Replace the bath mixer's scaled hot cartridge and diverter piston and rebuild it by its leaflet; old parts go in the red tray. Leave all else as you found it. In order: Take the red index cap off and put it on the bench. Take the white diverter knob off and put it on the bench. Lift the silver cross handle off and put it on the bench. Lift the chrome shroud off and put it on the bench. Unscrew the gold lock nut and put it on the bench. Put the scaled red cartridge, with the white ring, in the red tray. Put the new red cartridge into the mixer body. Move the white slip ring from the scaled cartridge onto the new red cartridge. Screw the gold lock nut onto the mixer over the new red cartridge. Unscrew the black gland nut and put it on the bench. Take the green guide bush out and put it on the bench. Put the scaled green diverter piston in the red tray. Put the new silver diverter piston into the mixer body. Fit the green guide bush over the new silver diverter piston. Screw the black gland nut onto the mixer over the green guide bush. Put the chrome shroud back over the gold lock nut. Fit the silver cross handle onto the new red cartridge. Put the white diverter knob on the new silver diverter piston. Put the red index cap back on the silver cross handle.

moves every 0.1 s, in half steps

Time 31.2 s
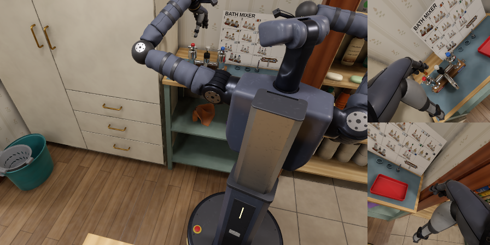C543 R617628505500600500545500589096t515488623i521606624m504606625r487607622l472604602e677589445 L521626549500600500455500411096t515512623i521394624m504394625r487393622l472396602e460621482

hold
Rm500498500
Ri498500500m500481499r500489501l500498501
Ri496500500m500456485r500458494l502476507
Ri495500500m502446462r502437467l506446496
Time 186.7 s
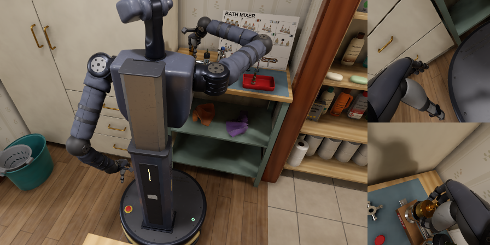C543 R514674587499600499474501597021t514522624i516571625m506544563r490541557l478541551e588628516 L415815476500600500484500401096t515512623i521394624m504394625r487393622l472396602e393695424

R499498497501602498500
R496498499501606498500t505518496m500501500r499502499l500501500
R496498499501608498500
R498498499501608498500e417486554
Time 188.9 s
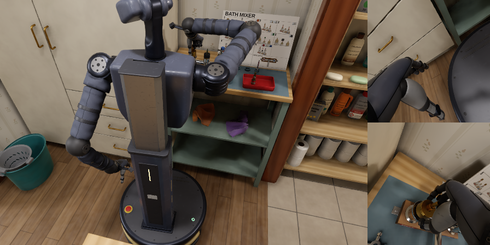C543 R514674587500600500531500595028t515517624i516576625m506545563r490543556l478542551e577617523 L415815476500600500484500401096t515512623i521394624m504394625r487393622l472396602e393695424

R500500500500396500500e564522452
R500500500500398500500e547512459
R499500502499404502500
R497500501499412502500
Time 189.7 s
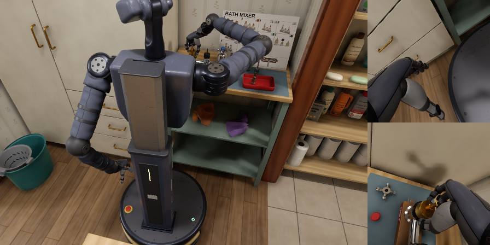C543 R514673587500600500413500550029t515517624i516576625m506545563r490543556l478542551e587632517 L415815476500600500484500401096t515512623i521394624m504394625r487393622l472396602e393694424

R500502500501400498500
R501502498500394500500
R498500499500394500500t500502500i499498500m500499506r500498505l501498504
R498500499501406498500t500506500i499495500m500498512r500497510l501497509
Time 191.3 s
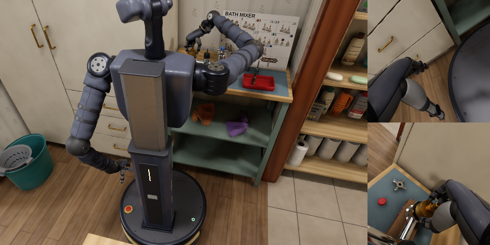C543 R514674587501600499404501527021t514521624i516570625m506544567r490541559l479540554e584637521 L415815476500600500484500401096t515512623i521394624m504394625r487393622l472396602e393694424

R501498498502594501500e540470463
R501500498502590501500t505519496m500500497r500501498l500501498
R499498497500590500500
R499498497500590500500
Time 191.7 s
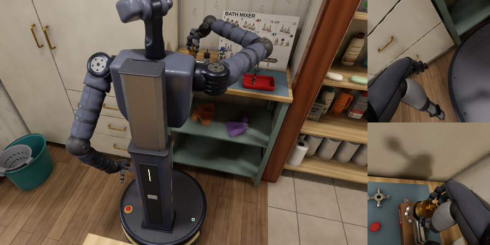C543 R514674587500600499442500582021t514521624i516571625m506544564r490542557l478541552e589631515 L415815476500600500484500401096t515512623i521394624m504394625r487393622l472396602e393694424

R499500497501594498500m500501499r500501499l500501499
R499498497501600498500
R496498499501604498500
R496500499501606498500
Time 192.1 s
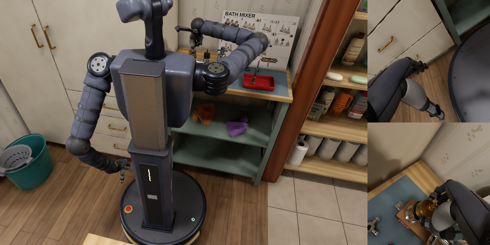C543 R515674587499600499511501599021t515522624i515571625m506545563r490543556l478542551e583627521 L415815476500600500484500401096t515512623i521394624m504394625r487393622l472396602e393694424

R498498499501606498500e420484556
R496498499499606497500e413478553
R496498499499594497500e417462542
R496498499499576497500t503515497i501483496e428448527
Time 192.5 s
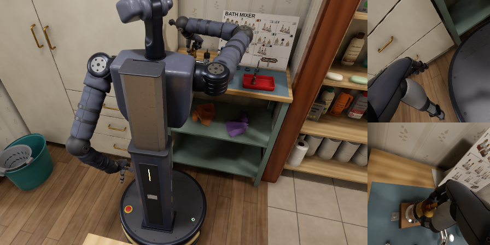C543 R515674587499600500575501566021t515522624i515572625m506545563r490543556l478542551e567623531 L415815476500600500484500401096t515512623i521394624m504394625r487393622l472396602e393694424

R498498499499546497500t502506499i501493499e451456513
R497498501499518497500t500499500i501500500
Rt500498500i501501500e489484501
Rt500497500i500502500
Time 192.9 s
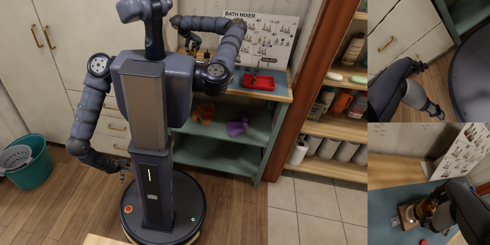C543 R514674587499600500587501549024t515520624i516574626m506545563r490543556l478542551e560617532 L415815476500600500484500401096t515512623i521394624m504394625r487393622l472396602e393695424

Rt500496500i500503500
hold
hold
hold
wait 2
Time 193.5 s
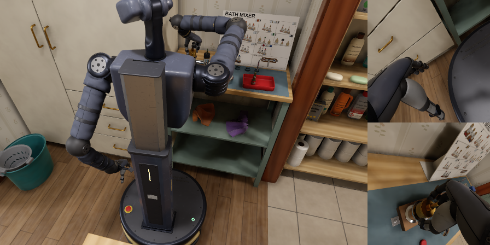C543 R514674587499600500587500549029t515517624i516577626m506545563r490543556l478542551e560616532 L415815476500600500484500401096t515512623i521394624m504394625r487393622l472396602e393695424

R500500500500478500500e513490492
R500500500500452500500
R500500500500426500500
R500500500500406500500
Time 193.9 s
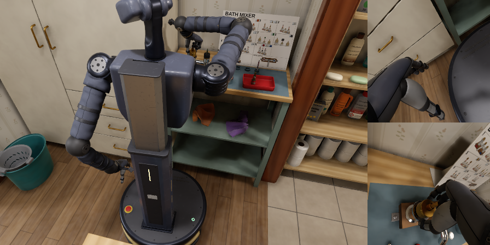C543 R514674587499600500573500568029t515517624i516577626m506545563r490543556l478542551e568615528 L415815476500600500484500401096t515512623i521394624m504394625r487393622l472396602e393695424

R499500502500396500500
R499500502501394498500
R499500502500396500500e564518452
R498500499500400500500
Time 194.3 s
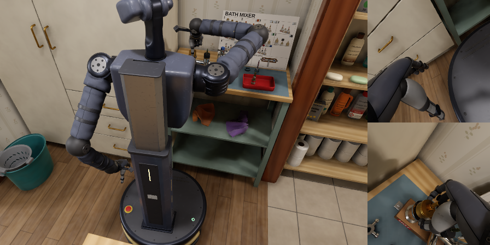C543 R514674587500600499496501600029t515517624i516577626m506545563r490543556l478542551e584619519 L415815476500600500484500401096t515512623i521394624m504394625r487393622l472396602e393695424

R498498499500406500500
R497500501500412500500
R497500501500416500500
R497500501502418501500
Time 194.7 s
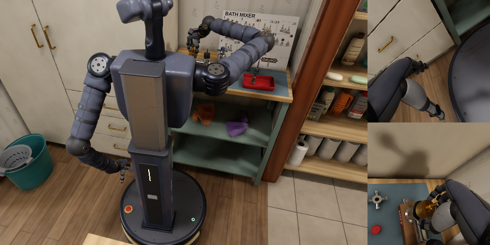C543 R514674587500600499436500577029t515517624i516577626m506545563r490543556l478542551e589625515 L415815476500600500484500401096t515512623i521394624m504394625r487393622l472396602e393695424

R498500499502418501500e490560518
R498500499500414500500e472566533
R501502498499404497500
R498502499501394498500
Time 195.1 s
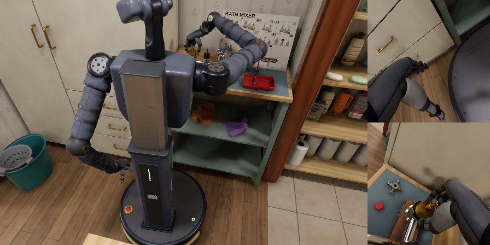C543 R515674587500600500403500522029t515517624i516577626m506545563r490543556l478542551e583636521 L415815476500600500484500401096t515512623i521394624m504394625r487393622l472396602e393695424

R496500499500392500500
R498500499500400500500t500506500i499495500m500499512r500498510l501497509
R501500498501418498500
R501498498501442498500t500506500i500494500
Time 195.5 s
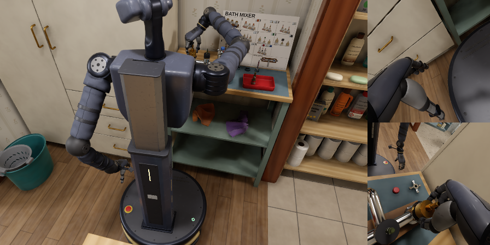C543 R514674587499600499412499453024t515519625i515573626m506543572r490540564l479539558e566638532 L415815476500600500484500401096t515512623i521394624m504394625r487393622l472396602e393695424

R501498498501472498500t500500499i500494500m500500502
Rt499501500i500498500
Rt500509498i501493498m500500499r500500499l500500499
Rt500517497i502487496m500500497r500500497l501500497
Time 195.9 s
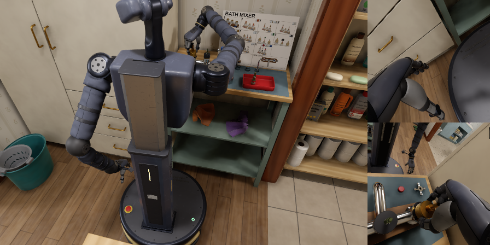C543 R514674587499600499418499442023t516519625i515571626m506543574r490541566l479539559e562637534 L415815476500600500484500401096t515512623i521394624m504394625r487393622l472396602e393695424

R502500501501500498500
R500498500501502498500t500515497m500500497r500500497l501501497
R500498500501524498500i501487497m500500497r500500497e525498489
R500500500502550501500i501486497m500500497l500500498
